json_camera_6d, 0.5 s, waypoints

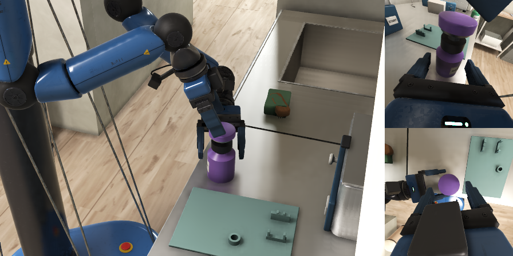R 53 -20 1119, 41 74 53, 0 58 -81, 78. L 67 56 1203, -2 81 -59, -100 -1 3, 84. Base. Camera 799, -1 -81 -58
{"right": {"position": [0.053, -0.020, 1.119], "rotation": [0.914, -0.329, -0.238, -0.002, 0.582, -0.813], "gripper": 0.078}, "left": {"position": [0.067, 0.056, 1.203], "rotation": [-0.021, -0.591, -0.806, -0.999, -0.007, 0.031], "gripper": 0.084}, "base": [0.000, 0.000, 0.000]}

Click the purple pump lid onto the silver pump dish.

{"right": {"position": [0.028, -0.065, 1.088], "rotation": [0.914, -0.328, -0.237, -0.002, 0.581, -0.814], "gripper": 0.078}, "left": {"position": [0.068, 0.006, 1.239], "rotation": [-0.021, -0.592, -0.805, -0.999, -0.007, 0.031], "gripper": 0.084}, "base": [0.000, 0.000, 0.000]}
